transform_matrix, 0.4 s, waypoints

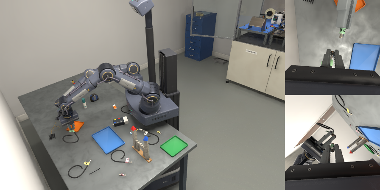R 616 49 172, -22 97 -5, -60 -18 -78, 12. L 612 130 162, 5 -16 -99, -96 -28 -1, 10. Base. Camera 471 1295 1070, -25 -80 -55, -93 35 -8
right matrix: 0.771 -0.597 -0.222 0.616 0.144 -0.177 0.974 0.049 -0.620 -0.783 -0.050 0.172; gripper: 0.012
left matrix: 0.275 -0.960 0.052 0.612 -0.947 -0.279 -0.158 0.130 0.166 -0.006 -0.986 0.162; gripper: 0.010
base: 0.000 0.000 0.000

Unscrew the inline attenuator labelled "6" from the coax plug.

right matrix: 0.767 -0.601 -0.227 0.621 0.146 -0.182 0.972 0.033 -0.625 -0.779 -0.052 0.172; gripper: 0.000
left matrix: 0.467 -0.880 0.081 0.671 -0.870 -0.474 -0.137 0.118 0.159 -0.006 -0.987 0.112; gripper: 0.000
base: 0.001 0.000 0.001
